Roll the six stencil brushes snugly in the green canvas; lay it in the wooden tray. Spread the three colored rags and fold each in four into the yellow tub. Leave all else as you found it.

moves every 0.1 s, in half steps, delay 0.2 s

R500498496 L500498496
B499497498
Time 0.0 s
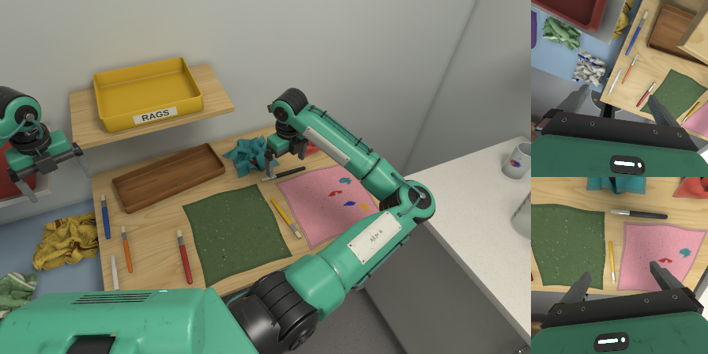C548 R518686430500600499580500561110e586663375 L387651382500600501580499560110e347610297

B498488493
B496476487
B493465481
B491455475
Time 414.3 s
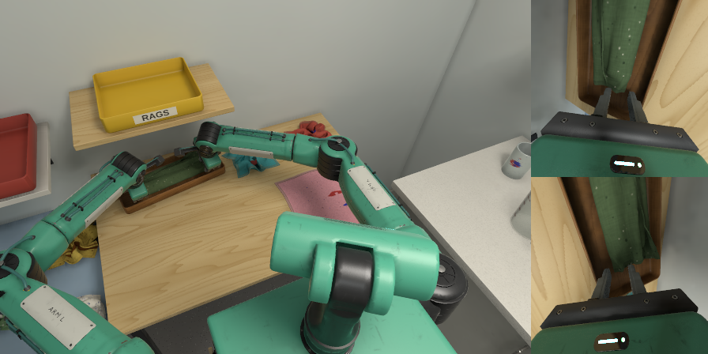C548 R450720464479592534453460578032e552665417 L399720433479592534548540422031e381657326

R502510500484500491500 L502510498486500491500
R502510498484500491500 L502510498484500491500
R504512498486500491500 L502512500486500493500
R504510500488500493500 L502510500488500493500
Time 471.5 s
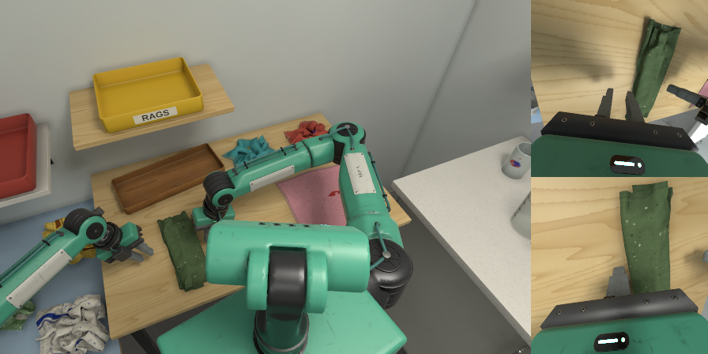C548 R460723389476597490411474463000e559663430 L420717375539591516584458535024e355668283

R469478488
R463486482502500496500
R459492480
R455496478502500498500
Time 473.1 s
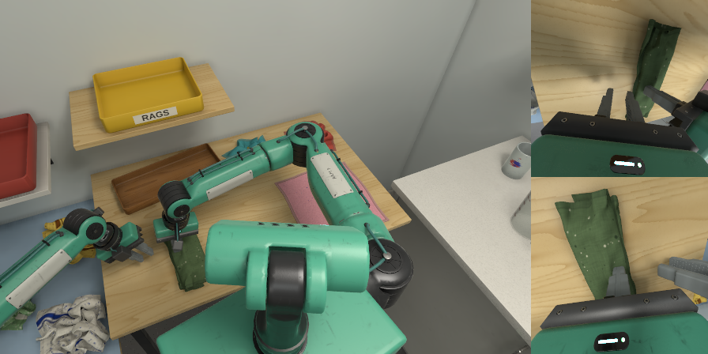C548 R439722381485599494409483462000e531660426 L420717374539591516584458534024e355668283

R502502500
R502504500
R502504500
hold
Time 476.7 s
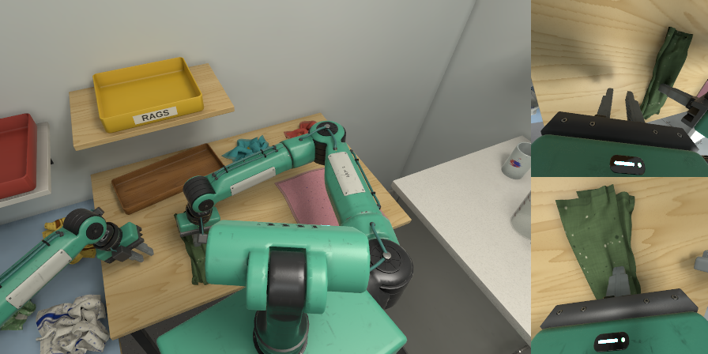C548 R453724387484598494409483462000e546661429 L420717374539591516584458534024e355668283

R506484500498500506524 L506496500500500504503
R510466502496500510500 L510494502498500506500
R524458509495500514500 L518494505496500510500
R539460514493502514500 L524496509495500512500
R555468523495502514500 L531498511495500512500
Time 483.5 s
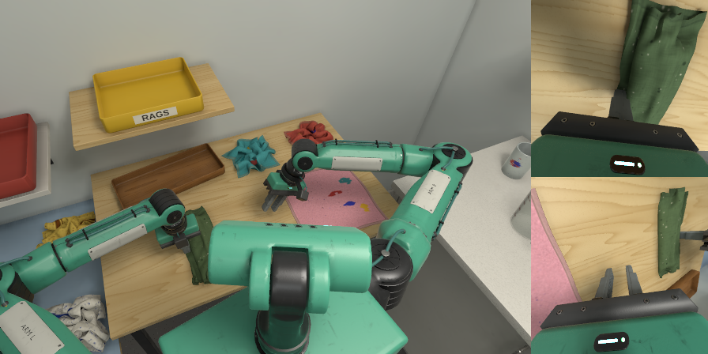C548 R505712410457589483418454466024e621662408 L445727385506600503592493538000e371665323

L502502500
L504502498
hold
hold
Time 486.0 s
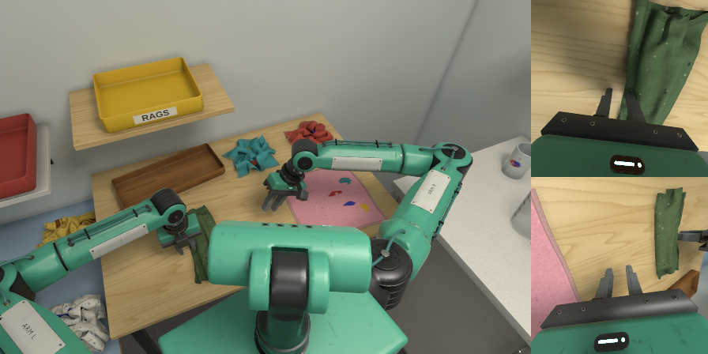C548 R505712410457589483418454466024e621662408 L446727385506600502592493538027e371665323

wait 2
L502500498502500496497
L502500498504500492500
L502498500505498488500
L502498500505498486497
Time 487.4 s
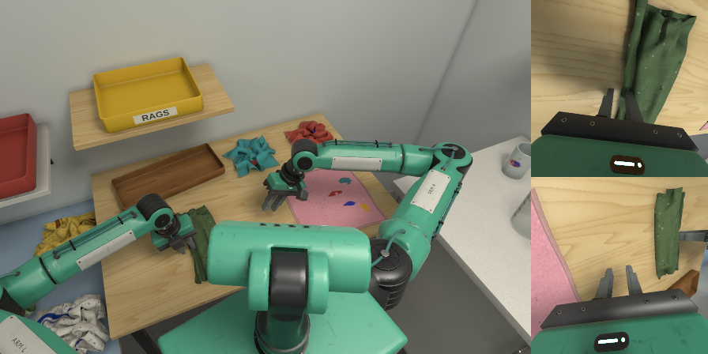C548 R505712410457589483418454466024e621662408 L446726385522597510590476538022e367670316

L504504498500500498497
L506504500
L506504500500500500497
L506504500
L506502500500500498497
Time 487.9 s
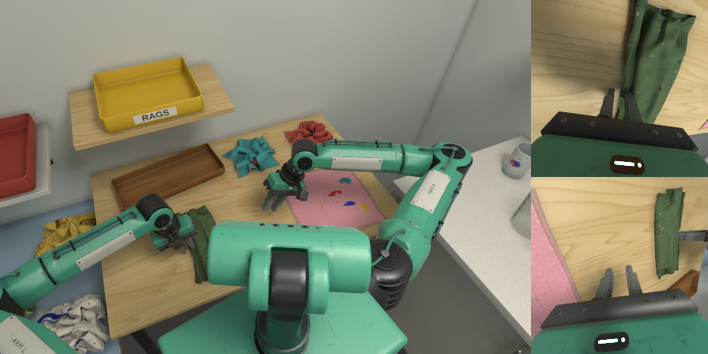C548 R505712410457589483418454466024e621662408 L446727385522597509589476538019e367670316

L506502500
L506502500500500498497
hold
L504502502500500500497
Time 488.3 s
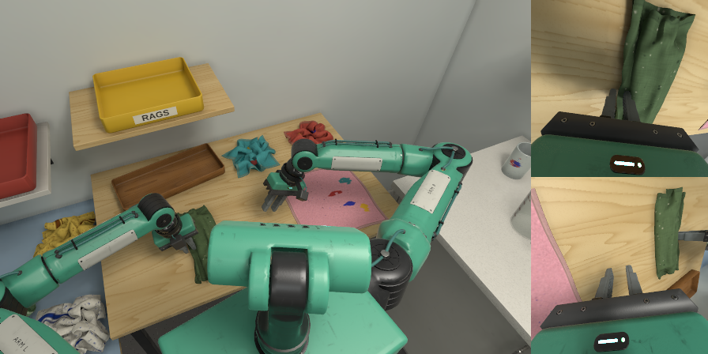C548 R505712410457589483418454466024e621662408 L447727386522597509589476538014e368670317

L506500502
L506500502502500500497
L506500500
L504500498
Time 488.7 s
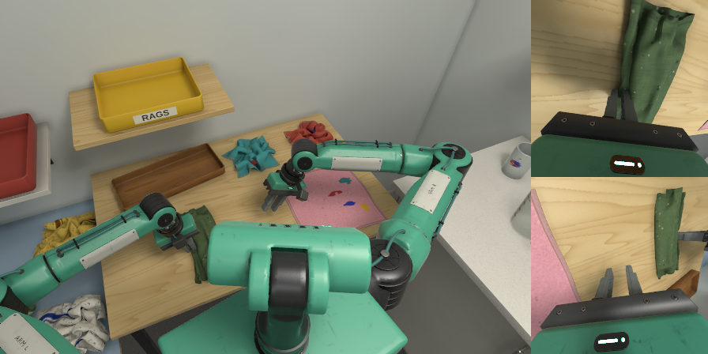C548 R505712410457589483418454466024e621662408 L448727386522597509589476538008e368670317

hold
L502500500500500500497
hold
hold
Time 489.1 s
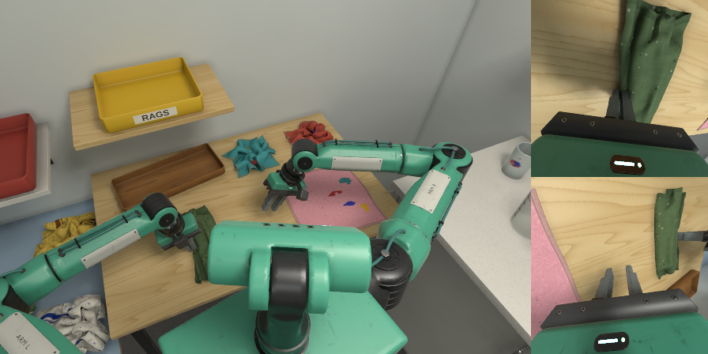C548 R505712410457589483418454466024e622662408 L449727386522597510589476538004e368670318

hold
hold
L500502498500500500507
hold
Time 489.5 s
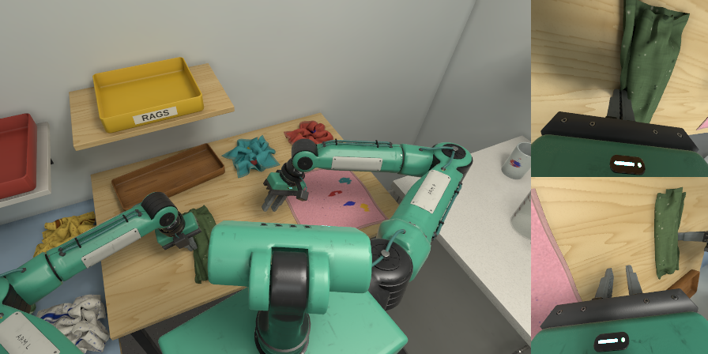C548 R505712410457589483418454466024e621662408 L449726387522597510589476538002e369670318

hold
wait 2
L500498496500500500490
L498492496500500498500
L498486496502502496500
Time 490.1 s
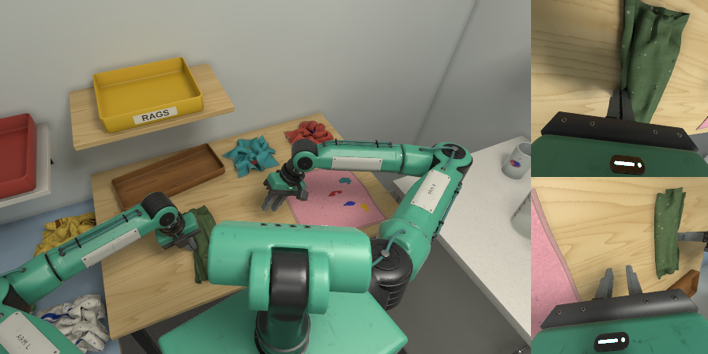C548 R505712410457589483418454466024e621662408 L449726387522597509589476538002e369670318

L498478496502502496500
L498476496504500496500
L500476498504500494500
L502478500504500492500
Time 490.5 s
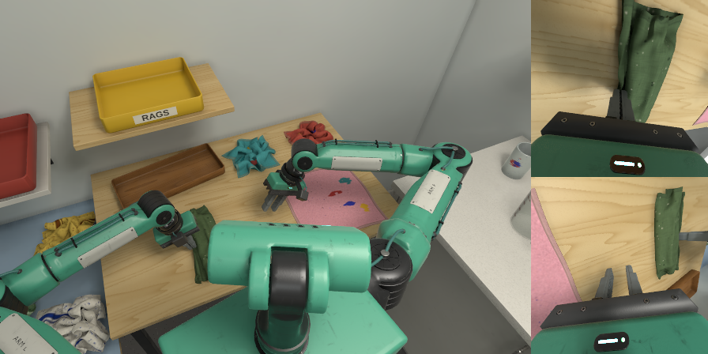C548 R505712410457589483418454466024e622662408 L449723386525596510589473537002e368670317

L504478500502500492500
L506478500504500492500
L508478500504500492500
L508480500504500492500
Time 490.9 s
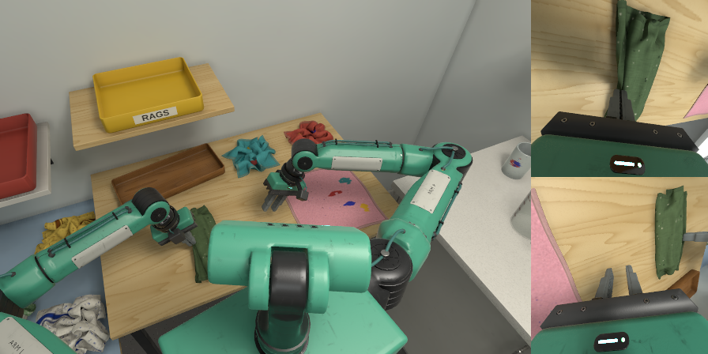C548 R505712410457589483418454466024e622662408 L450719387530595512587468536002e367669315

L508478502504500494500
L508478502504500494500e498492498
L508480502502500494500
L508480502502500494500
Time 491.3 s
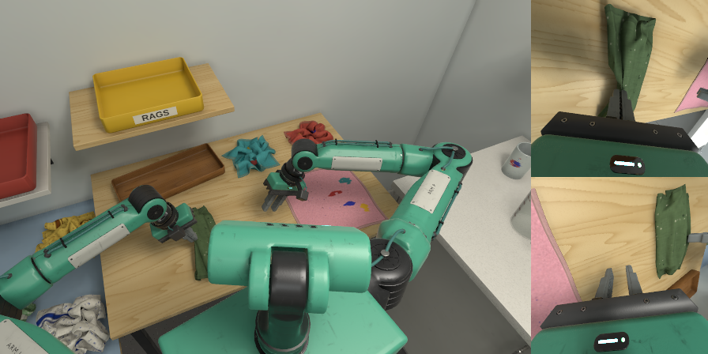C548 R505712410457589483418454466024e622662408 L452714387535593515586462535002e366669314

L508480502504500494500
L510480502504500494500
L512480501502500494500
L512482501502500494500
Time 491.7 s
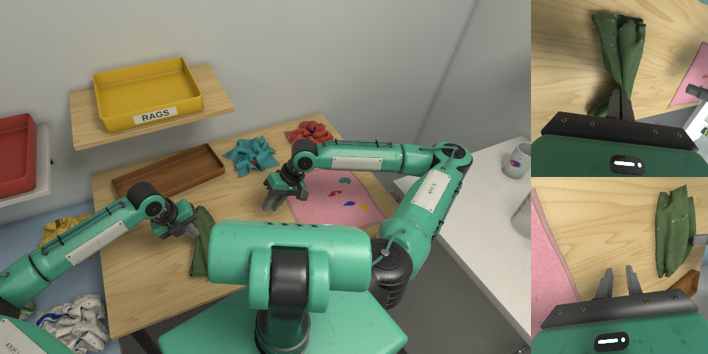C548 R505712410457589483418454466024e622662408 L454710388539591516584458534002e366668314

L510484502502500494500
L508488502502500496500
L506490500502500498500
hold
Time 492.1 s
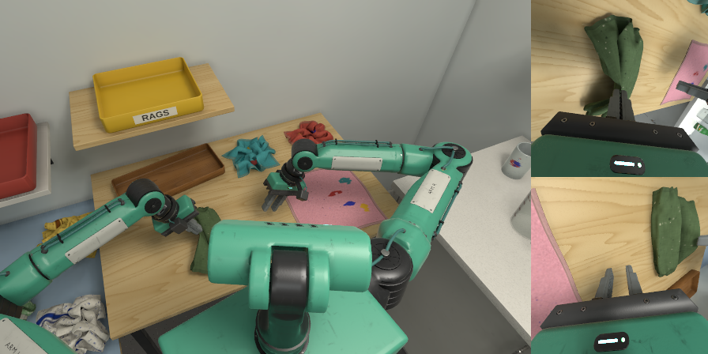C548 R505712410457589483418454466024e622662408 L456707389543589517582454534002e366668315

hold
hold
hold
hold
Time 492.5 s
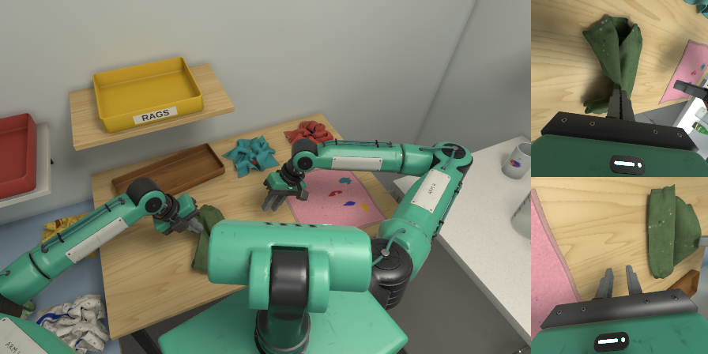C548 R505712410457589483418454466024e622662408 L457706389543588518582453534002e366668315

hold
hold
hold
hold
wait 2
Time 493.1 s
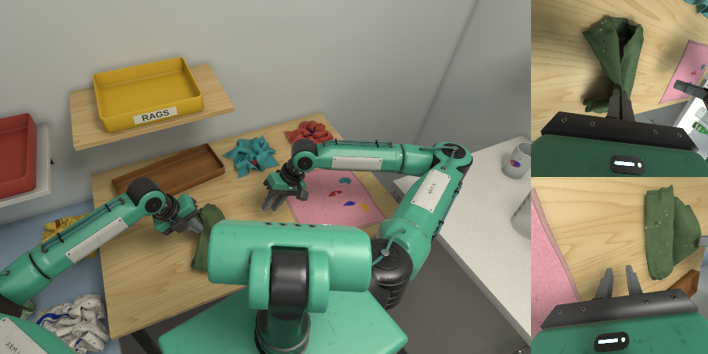C548 R505712410457589483418454466024e622662408 L457706389543588517582453534002e366668315

R490502493498500502476
R479508485496500506500
R471514479496498508500
R465516476496498510500
R461518476497500512500
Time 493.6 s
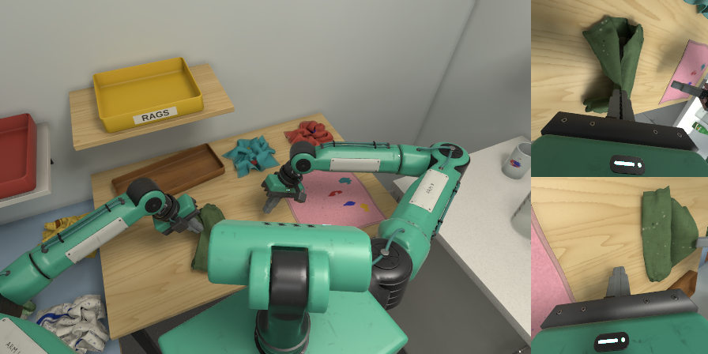C548 R503714408454587481419451467000e621663409 L457706389543588517582453534002e366668315

R461518476495500512500
R463520476495500512500
R463522478495500512500
R463526478495500512500
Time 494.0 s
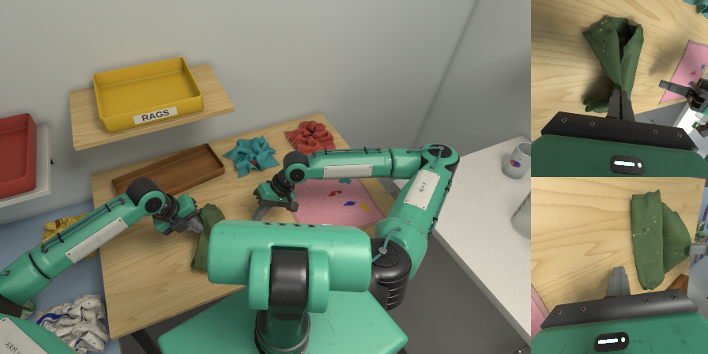C548 R494718403447582478424443469000e617666411 L457706389543588517582453534002e366668315

R463526480497500512500
R465522482496500510500
R467516482496500508500
R473508485
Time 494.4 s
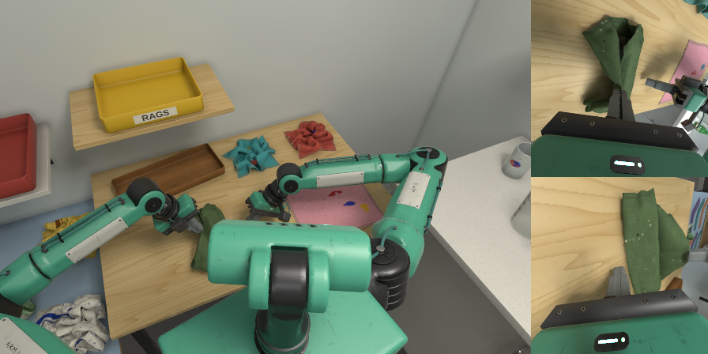C548 R487724399441576475430435471000e612671414 L457706389543588517582453534002e366668315

R481502489e481504511
R490498495e486498509
R496498496e494500504
Re498500502 L500498498
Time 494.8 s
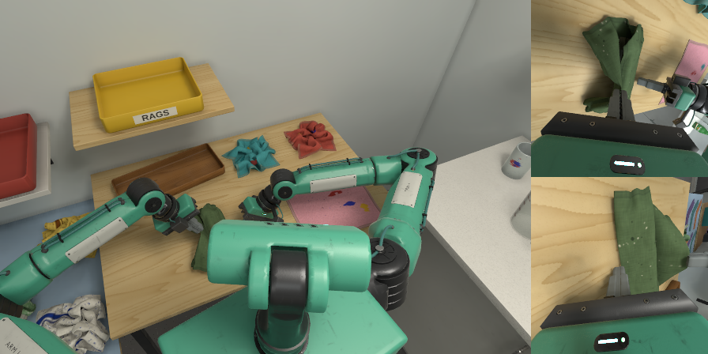C548 R481726397438574474431433471000e608674416 L457706389543588517582453534002e366668315

hold
hold
hold
hold
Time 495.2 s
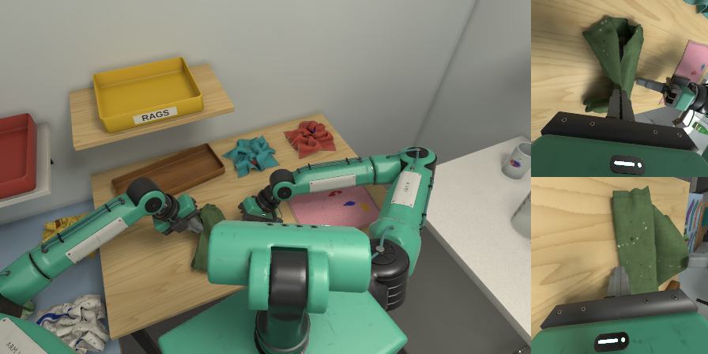C548 R481726397438574474431433472000e607673416 L457706389543588517582453534002e366668315

hold
hold
R500498498
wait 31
L496500496500500502500
L492502494498500508500
L488502493495500512500
L486504491493500514500
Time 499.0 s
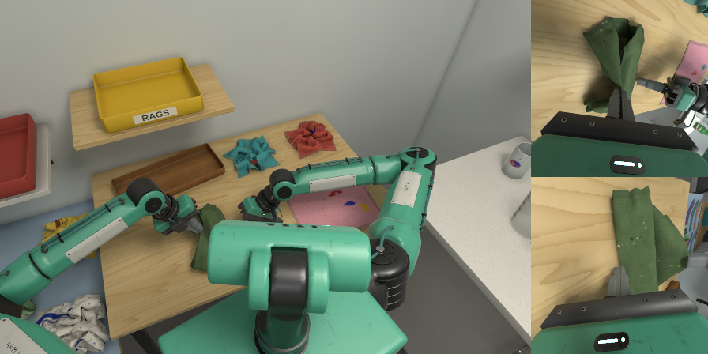C548 R481726397438574474431433471000e607673416 L456707389542589517582455534002e366668315

L484506491495500516500
L484506491495500516500
L484506493493500516500
L484508493493500516500
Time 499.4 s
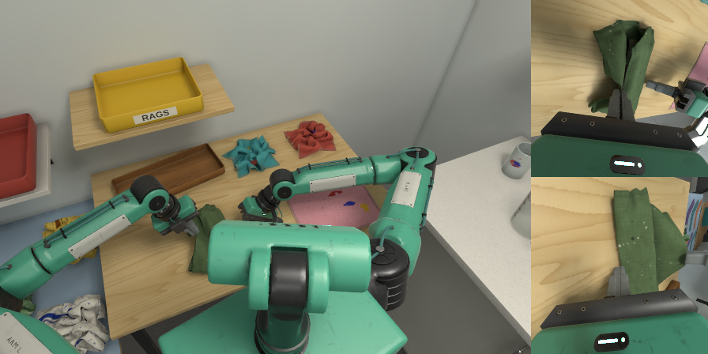C548 R481726397438574474431433471000e607673416 L453708388532594513587466536002e367665317

L486508493493500516500
L488508491493498518500e509478516
L488510491493500520500
L488510493493500518500
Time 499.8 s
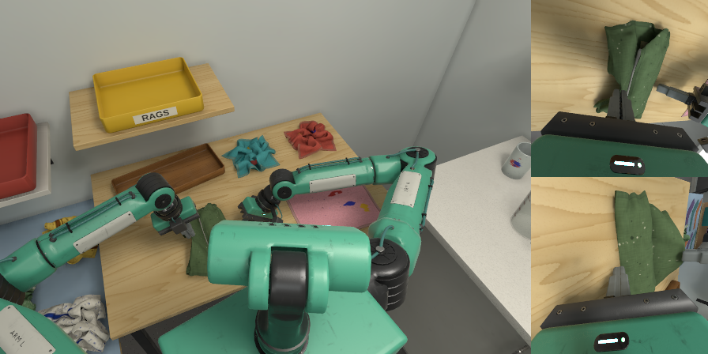C548 R481726397438574474431433471000e607673416 L450710387520598508590478537002e369662320

L486512493493500518500
L488512493493500518500
L490512493493500518500
L488510493493500518500
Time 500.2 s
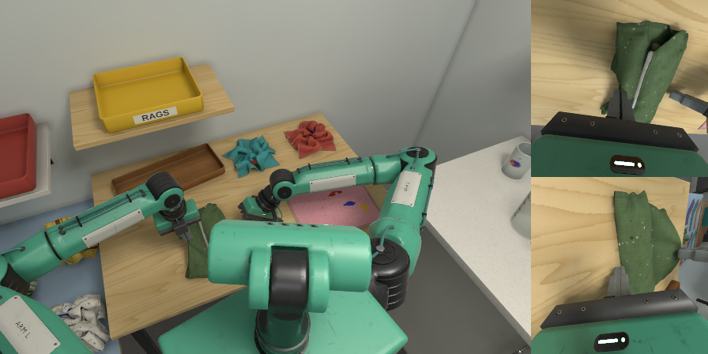C548 R481726397438574474431433471000e607673416 L447713386506600503592493538002e372657324

L486510493491500520500
L486510493491500520500
L488510491491500522500
L486510491491500522500
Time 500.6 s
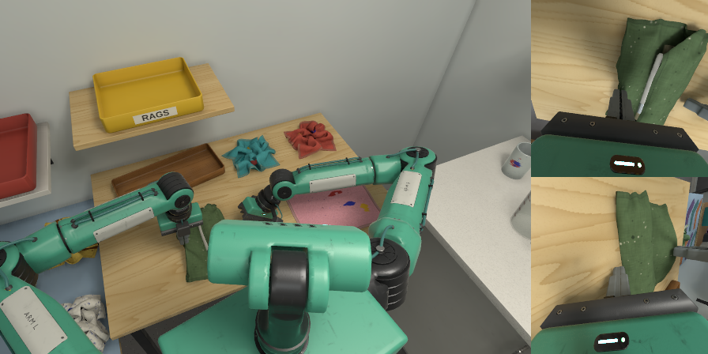C548 R481726397438574474431433471000e607673416 L444716385492600496592509538002e375655329

L488508493491500522500
L490508493491500522500
L494510494493500520500e525490525
L498512498493500518500e529488527
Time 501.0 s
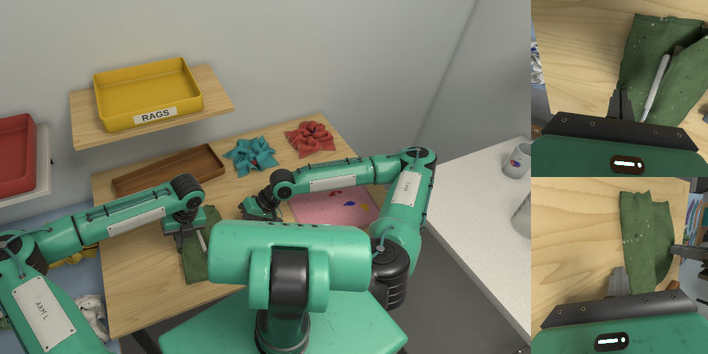C548 R481726397438574474431433471000e607673416 L442718384475596490589527537002e380653334

L504514500495500514500e529492527
L508514500495500512500e531488526
L510514502496500510500e531484524
L510514502498500506500e525490519
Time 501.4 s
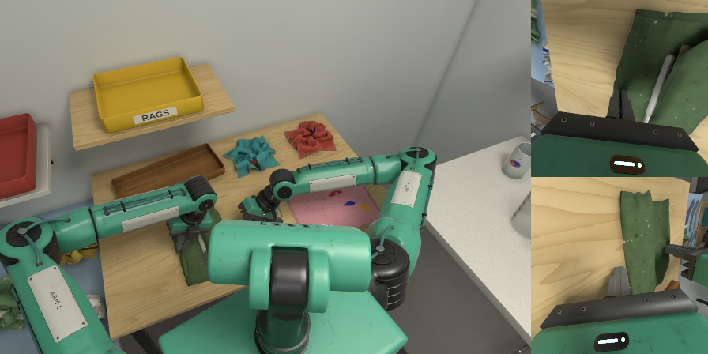C548 R481726397438574474431433472000e607673416 L442721384464592485585539536002e386651339

L510510502e517498513
L510510502500500500500
L508508500
L506504500
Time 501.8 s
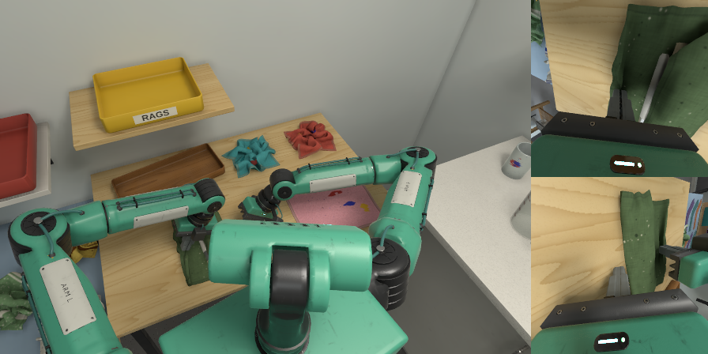C548 R481726397438574474431433471000e607673416 L444724385460590484583543535002e392648344

hold
L500500498
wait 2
L500498498500500500514
hold
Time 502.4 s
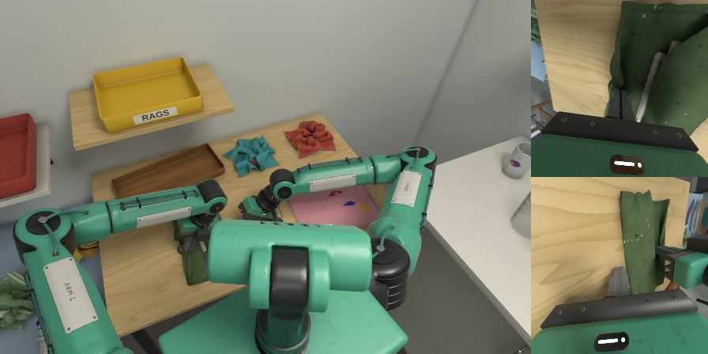C548 R481726397438574474431433471000e607673416 L445726385460590484583543535002e393649345

hold
hold
hold
L496500494502500494500
L492500492505500486500
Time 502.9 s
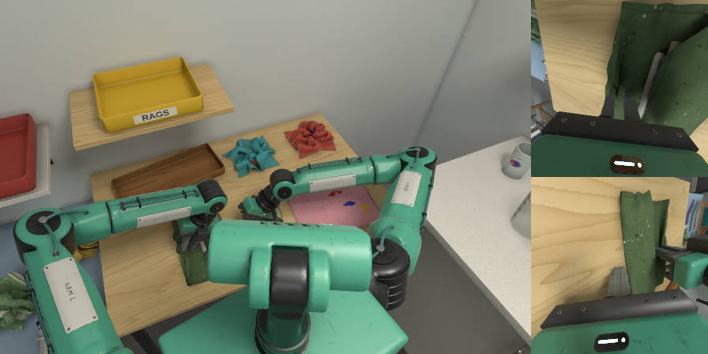C548 R481726397438574474431433471000e607673416 L445725385460590483583543535015e393649345

L486498491509502478500
L481498489513502473500
L475498487513500471500
L473498485511498471500
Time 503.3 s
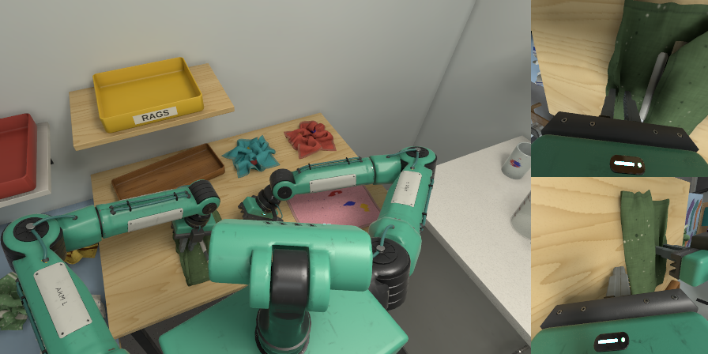C548 R481726397438574474431433472000e607673416 L444726384469594487587534536016e387650340

L473498487511500471500
L475498487511500473500
L479492489511500477500
L481486489509500482500e467504450
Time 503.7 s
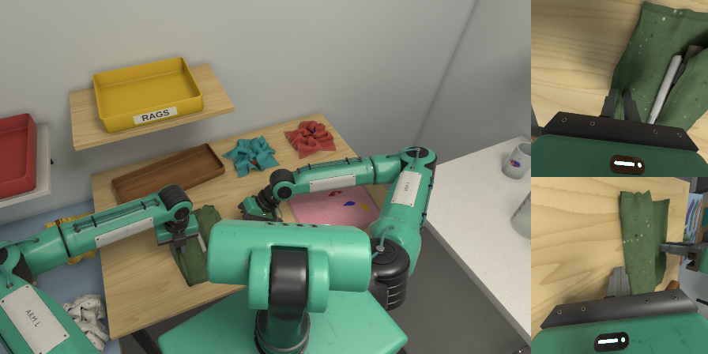C548 R481726397438574474431433471000e607673416 L438725382490599495592511538016e373654326

L486486493505500486500
L492490494504500490500
L496494496
hold
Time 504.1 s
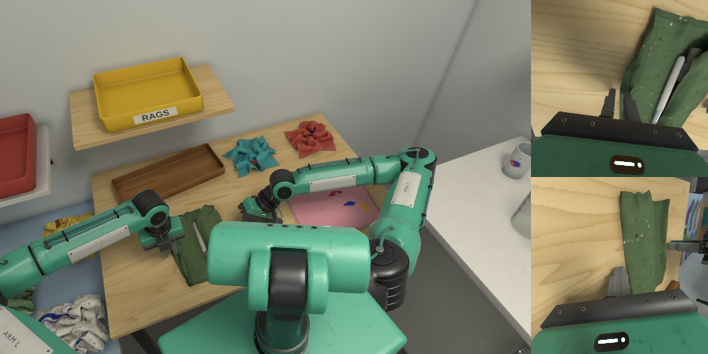C548 R481726397438574474431433472000e607674416 L434723380504600502592496538016e366656315

hold
L502498498
R502496500500500500534 L502498496500500500518
R514486507 L502494494
